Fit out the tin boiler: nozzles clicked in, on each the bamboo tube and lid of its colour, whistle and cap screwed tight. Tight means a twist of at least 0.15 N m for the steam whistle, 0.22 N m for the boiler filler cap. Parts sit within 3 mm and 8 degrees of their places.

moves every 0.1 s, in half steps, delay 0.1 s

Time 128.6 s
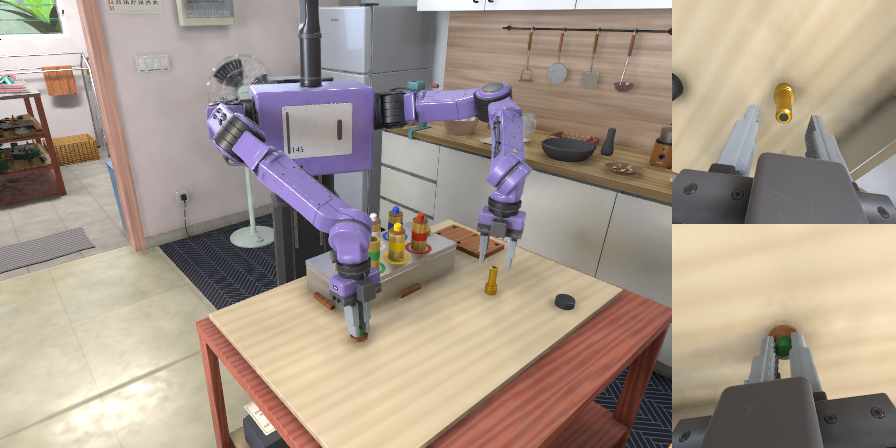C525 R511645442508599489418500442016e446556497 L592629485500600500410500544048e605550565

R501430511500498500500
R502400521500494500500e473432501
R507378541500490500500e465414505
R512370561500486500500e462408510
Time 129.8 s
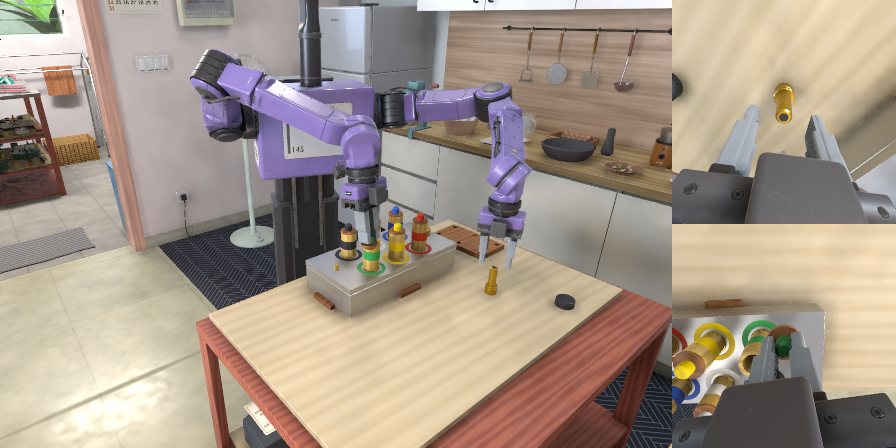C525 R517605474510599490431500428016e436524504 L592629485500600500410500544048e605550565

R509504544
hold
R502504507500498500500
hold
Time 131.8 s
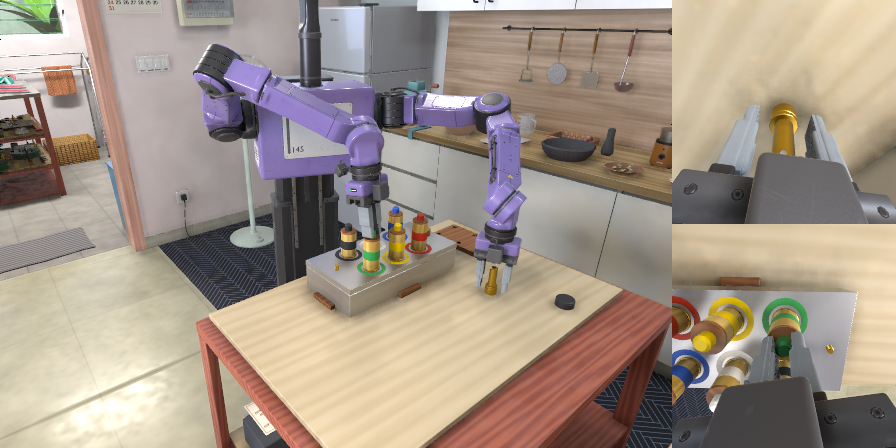C525 R519609484511599491435500424016e438522505 L592645485500600500410500544048e604556561

L500500500500500500460
L500500500500500500490
L500500500500500500490
L500500500500500500490
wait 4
R500502500500500500523 L498486499
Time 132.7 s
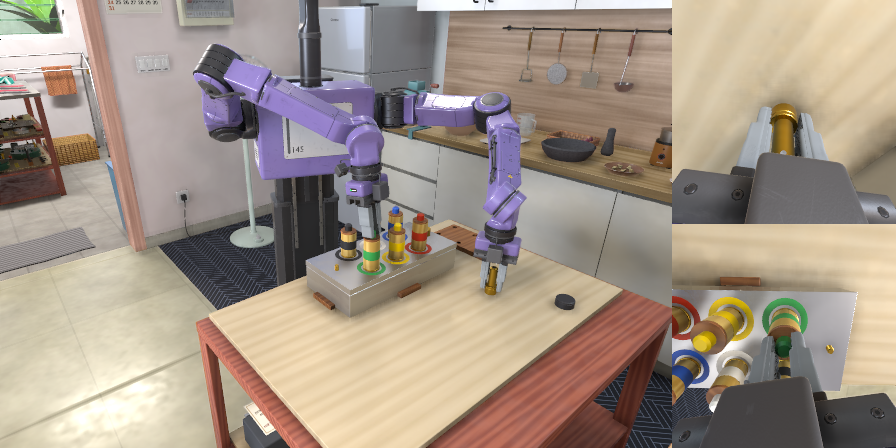C525 R519609484511599491435500424016e438522505 L592645485500600500410500544026e604556561

R500500500 L494468500
R500488500 L476436497
R496474501 L453410497500502500500
R475464508502498501500 L424394496500504500500e492452498
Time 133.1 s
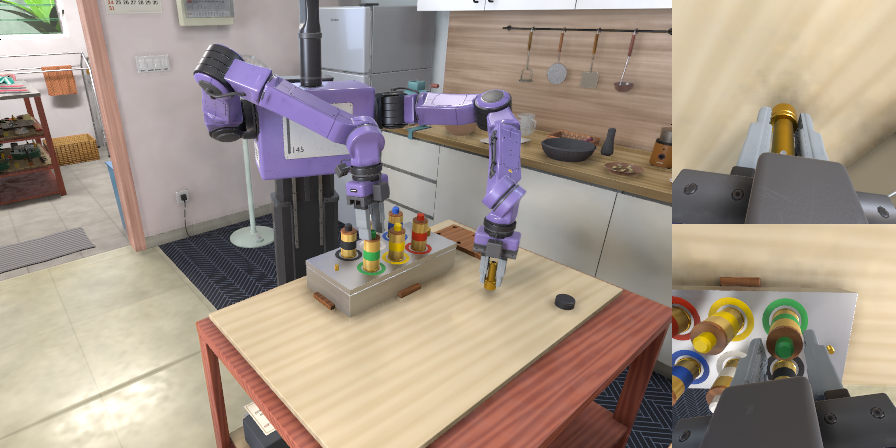C525 R519609484510599491435500424039e438522505 L590640485500600500410500544026e605554562

R446460516501496502500e445478505 L402394496500508500500e486452490
R410476527503492503500 L385400495502508501500e478452482
R380494536505490505509 L375406495502510501500e470450473
R362516541507488506500 L369412495502510501500e462450465
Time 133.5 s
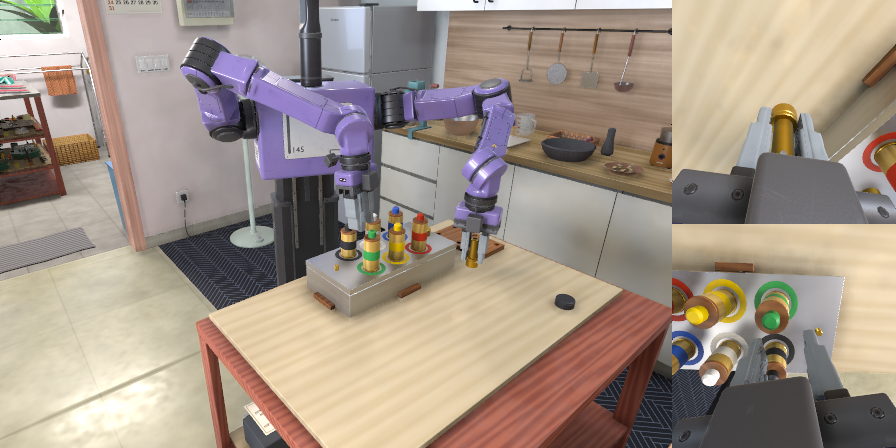C525 R511604486510599492437500422039e431519506 L576624484500600500412500547026e603547561

R355528545506486508500 L364418496500510500500e457450461
R352536546506486508500 L362424495500508500500e450452457
R352542546506486508500 L362428495500508500500e442454453
R352546546506486508500 L358432494500508500500e435456451
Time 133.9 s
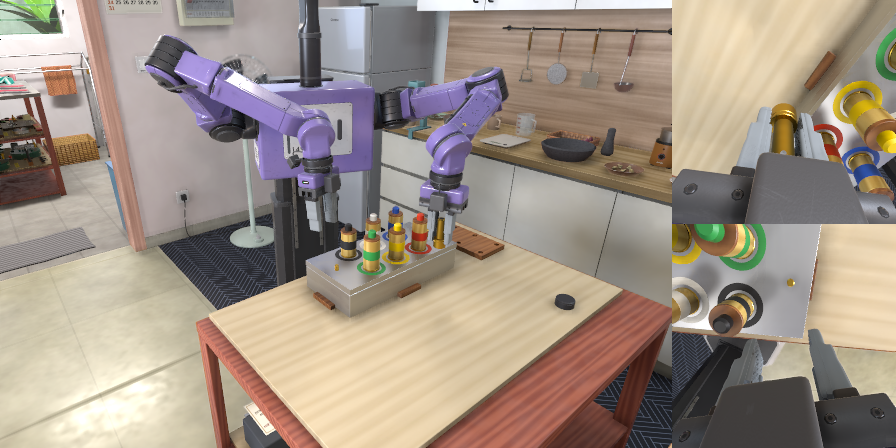C525 R489607492507600495442500418048e412518508 L555611483500600500414500552026e597539556

R355552545506486510500 L356436496500510500500e428458451
R370554541506486510500 L352444495500510500500e421462449
R390554536506486510500 L352454495500510500500e413468447
R422548526504488507500 L350470494499510502500e407476445
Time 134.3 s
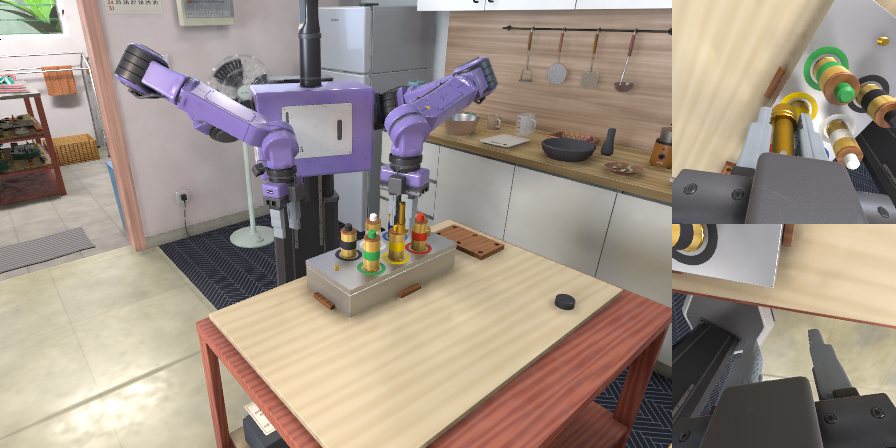C525 R467615499503600498449500414048e393521512 L533602483501600500417501556026e586532548

R452540518504490507500 L350490494499510502500e403488446
R475526510 L358526494499508502500e405508445
L372562496499508502500e412528445
L404594496499508502500e433546450
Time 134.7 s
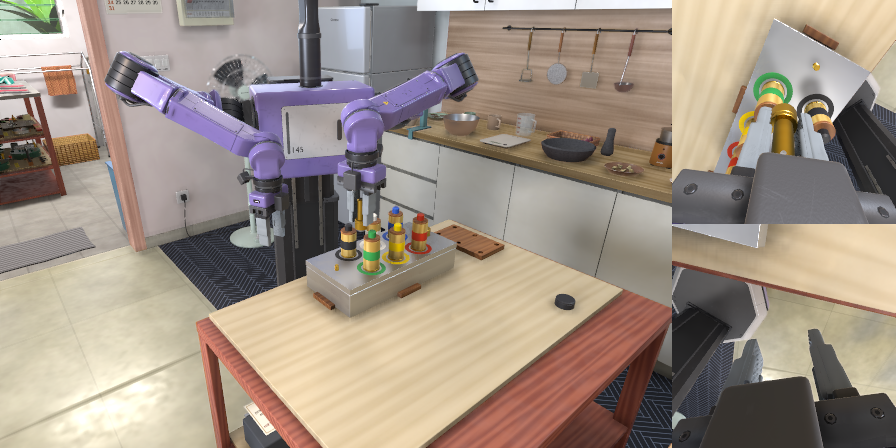C525 R459621501500600500453500412048e387525513 L510601481501600500420500560026e571530539

R499502502500500500500 L432612498499510502500e451554460
L463604500e473554470
L484582500499506502500
L496550501
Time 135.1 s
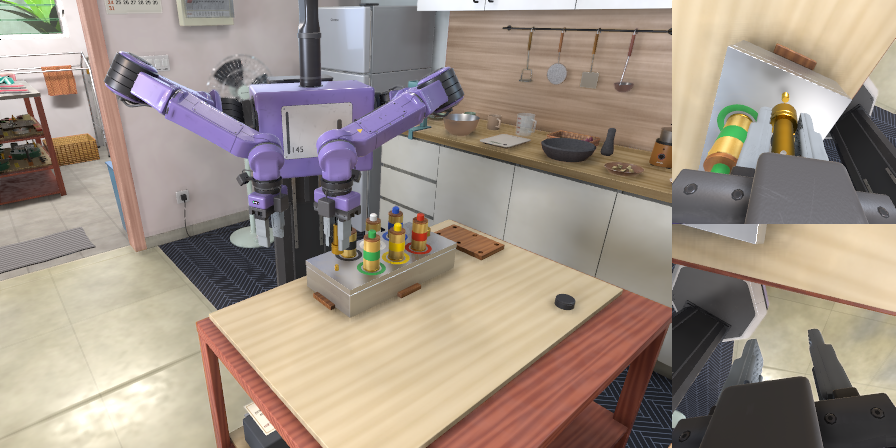C525 R459621502500600500453500412048e387526513 L499616481500600501423500563026e562537532

hold
L500508500498502499500
hold
hold
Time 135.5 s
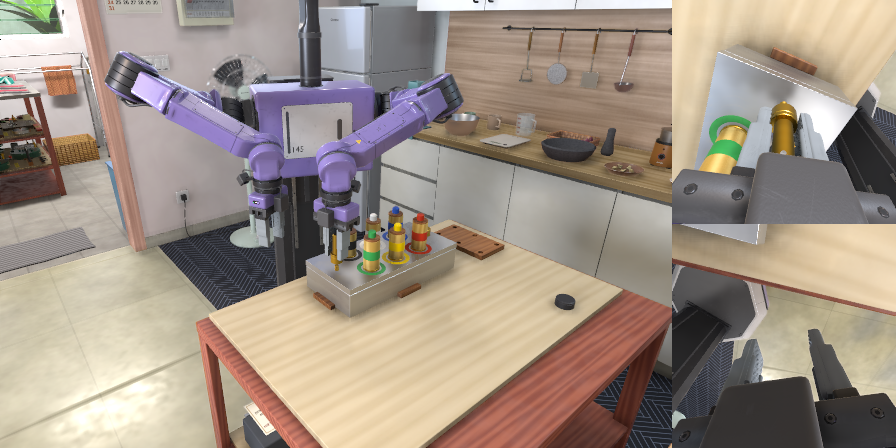C525 R459621502500600500453500412048e387526513 L499621481500600500423500564026e561540531

hold
L502508501
L502516501
L502522501
L500522500
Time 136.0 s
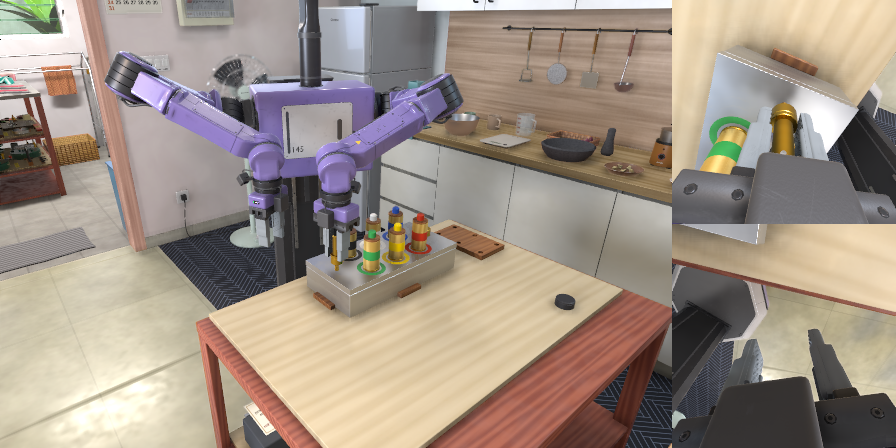C525 R459621502500600500453500412048e387526513 L499622481500600500424500564026e561540531

L500522500
L500520500
hold
hold
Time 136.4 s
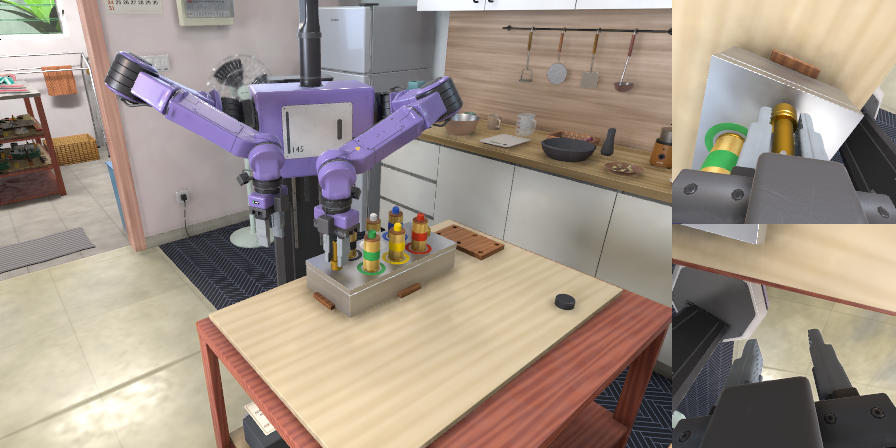C525 R459621502500600500453500412048e387526513 L499625481500600500424500564026e561542530

L500506500
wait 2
R501496498 L500504500502500501522
R503490497500496500500 L500500500
R508480494500480500500 L500488500
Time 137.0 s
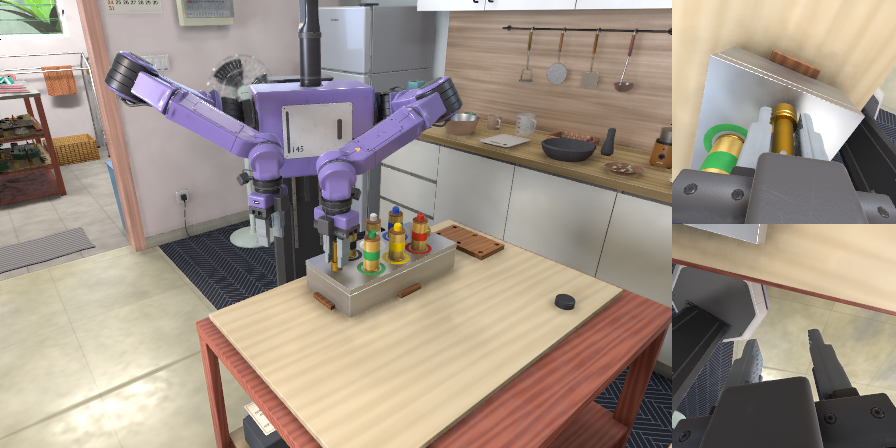C525 R459621502500600500453500412048e387526513 L499626481500600500424500564029e561542530

R515472492500456500500 L500464500
R527466487500422500500 L504430501498496499500e511468513
R536464481500394500500 L510400501498490501500e515452521
R546466477500374500500 L525378499498482501500e526440532
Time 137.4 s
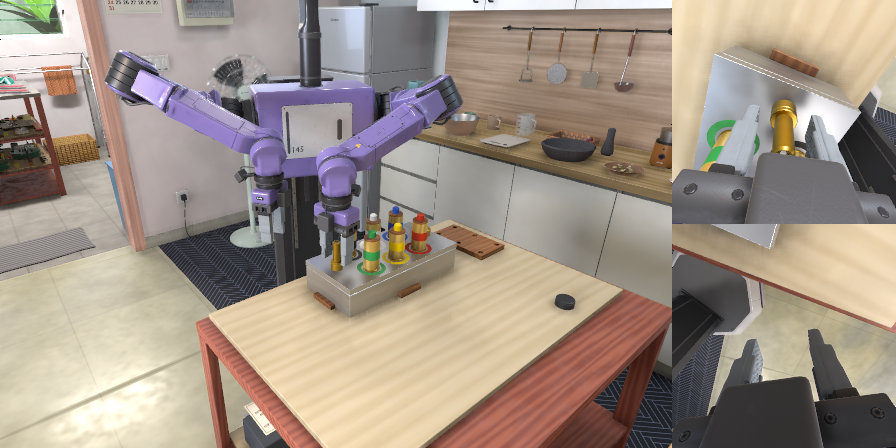C525 R461618501500600500470500405048e387525513 L499622481500600500423500564048e561540531

R551470475500366500500 L547372494498476501512e538434542
R555474472500362500500 L581396493498472501500e556446546
R558476470500360500500 L612430493498472501500e574464549
R558478470500360500500 L635474492498470501500e586490549
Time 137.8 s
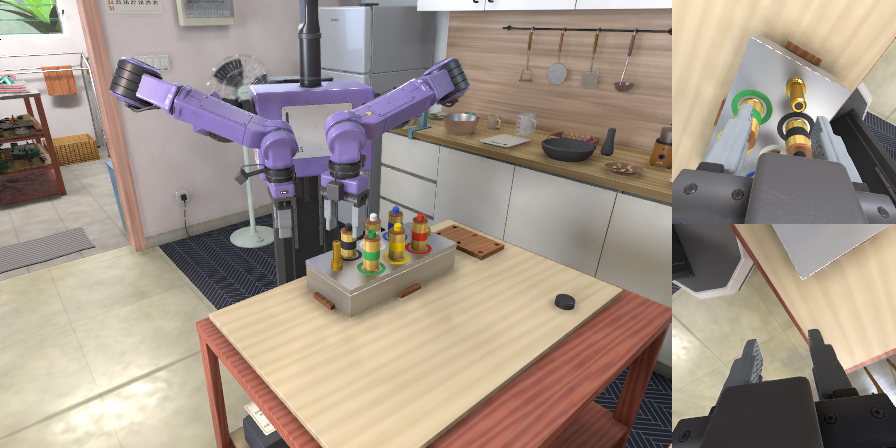C525 R468613497500600500537500407048e391529509 L505603480499600498417500556060e566531537

R560480471500360500500 L646510490498470501500
R558484470500362500500 L650532489498470501500
R558486470501362498500e542538468 L650540489498470501500
R558486470501360498500e542542468 L650544491498470501500
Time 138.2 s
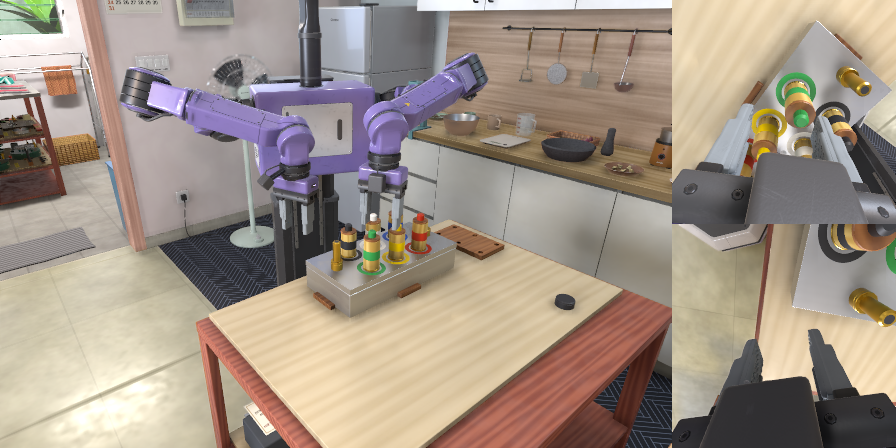C525 R477610492499600500591501458048e397533503 L526601479498600497409500541060e580530544

R558486468501360498500e546544469 L650544491498470501500
R558488468498360499500e547544472 L650546489496470499500
R560490469498360499500e549544474 L650544489496470499500
R560494471500360500500e553548475 L652546490496470499500
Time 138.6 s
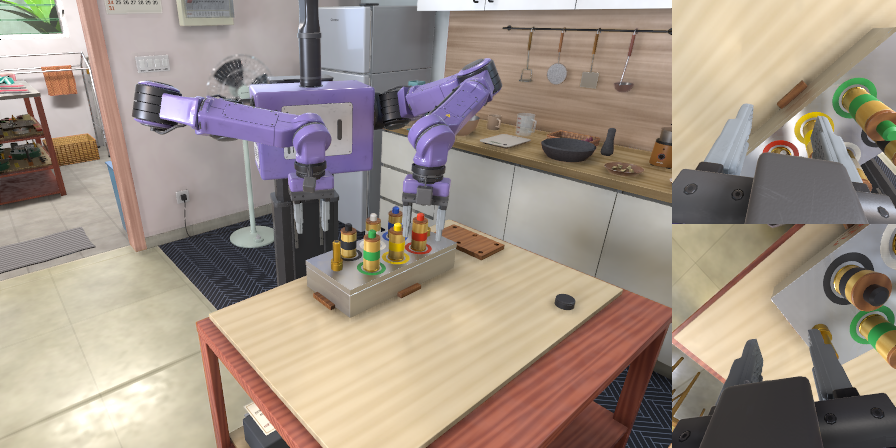C525 R486607487499600500595500530048e404539498 L549608477498600495404499526060e591534551

R558498470501360498500 L650546491496470499500
R551506475501362498500 L652546490496470499500e540540534
R541512478501364498500 L650546491496470499500
R529516485500382500500 L650548491496470499500
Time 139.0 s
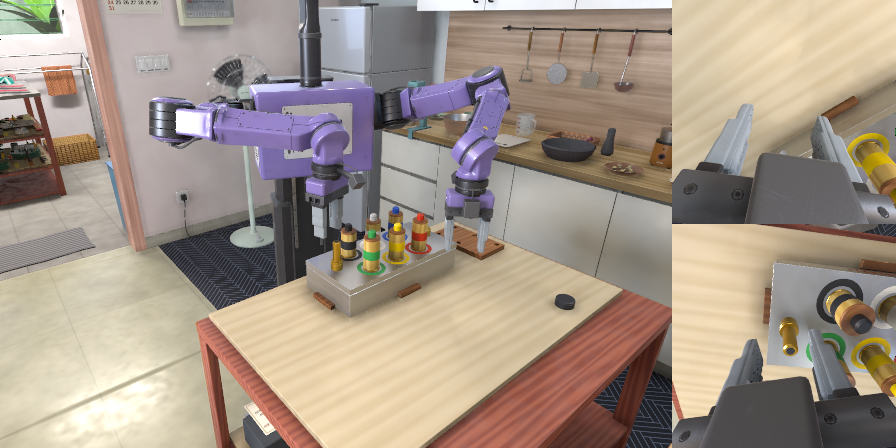C525 R495607483500600500549500587048e412546495 L573615475499600492401500511060e598540557

R517516490500406500500e517544492 L650548491496470499500
R507510496500438500500e507530496 L650550491496470499500
L648554491496470499500
L648556491494470498500
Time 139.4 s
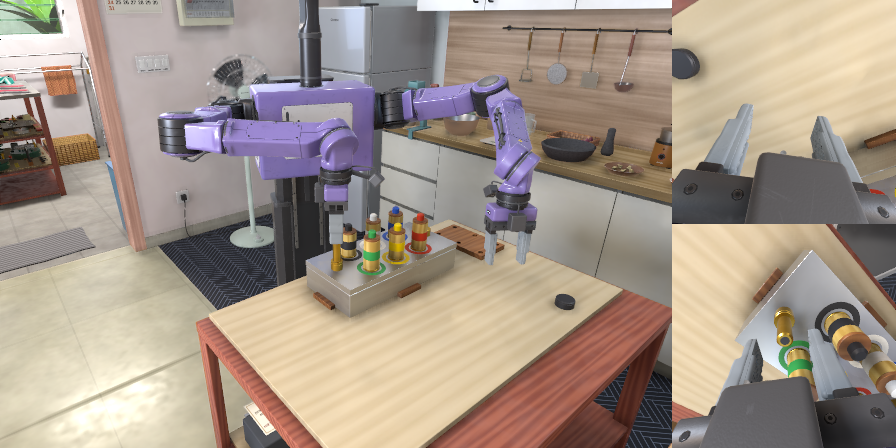C525 R499609481499600500496500600048e416553493 L596623474500600491400500494060e602546560

R500500500 L644560490494470498500
L635564492495470496500
L622568492495470496500
L591562494497474497500
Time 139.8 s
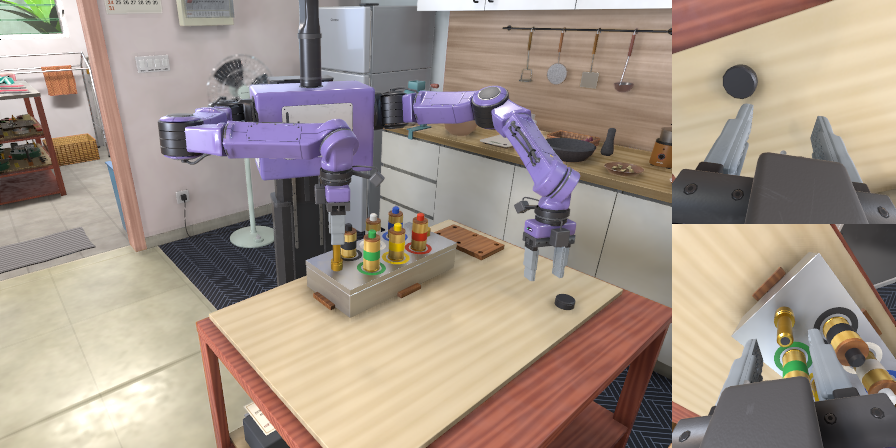C525 R499609481500600500489500599048e416554493 L618632473502599489402500478060e602553558

L559552496497480497500
L528532495
L511516497
Re500500500 L502506499498498499500e500512500
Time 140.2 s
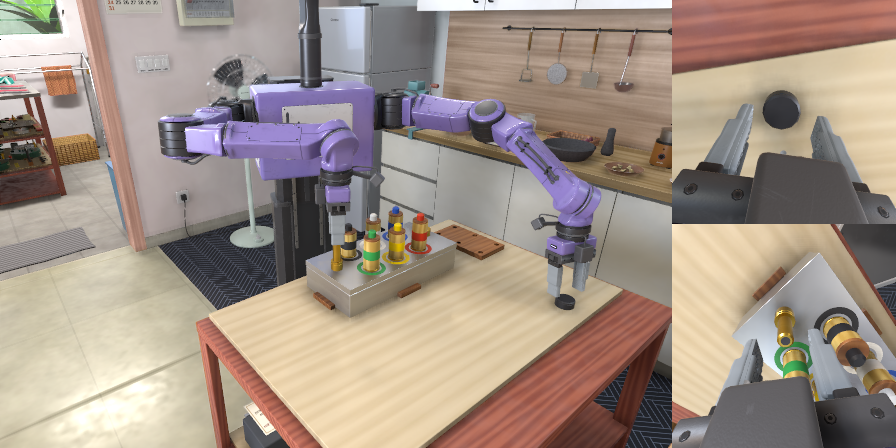C525 R499609481500600500490500599048e416554493 L630641472505599488406500467060e599560553

hold
L500500500
hold
hold
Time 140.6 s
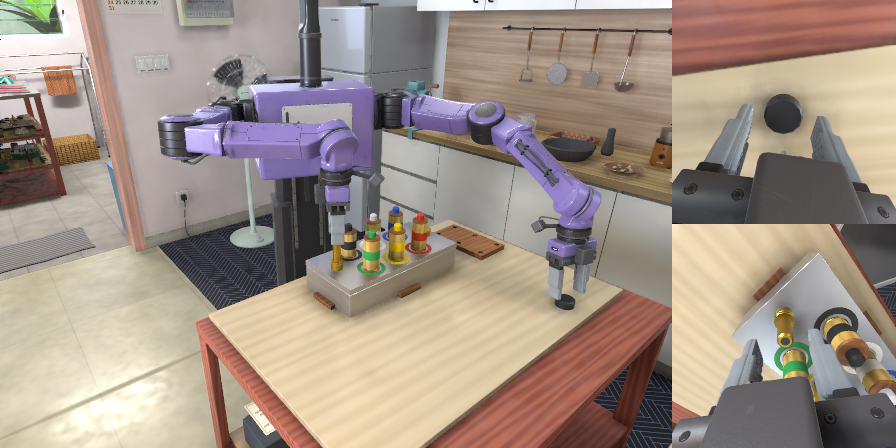C525 R499609481500600500490500599048e416554493 L631642472505599487406500466060e599561553

L498510499
L498522499
L498530499
L500528500500498500500
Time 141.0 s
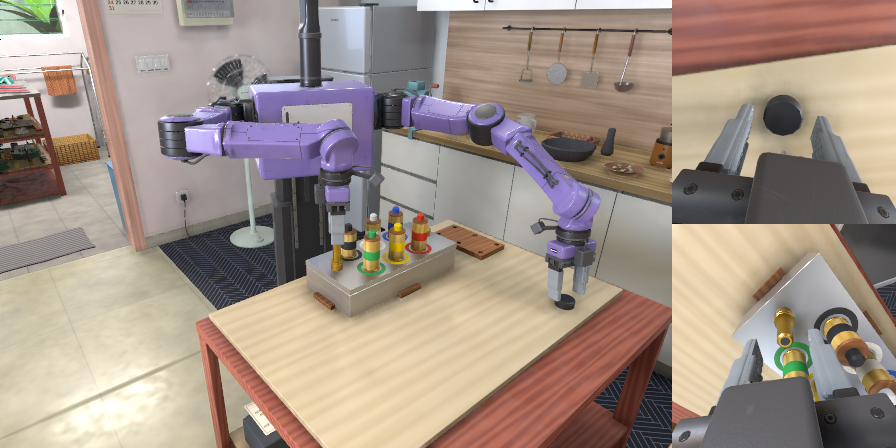C525 R499609481500600500490500599048e416554493 L631643472505599487406500466060e599562553

L500522500
hold
hold
hold
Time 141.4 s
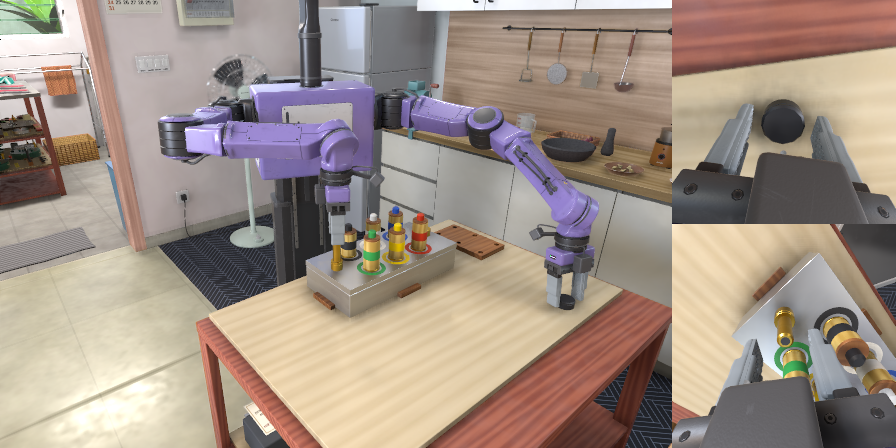C525 R499609481500600500490500599048e416554493 L631647472505599487406500465060e598564552

L500500500500500500460
L500500500500500500460
L500500500500500500460
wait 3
L497488503
L492476508
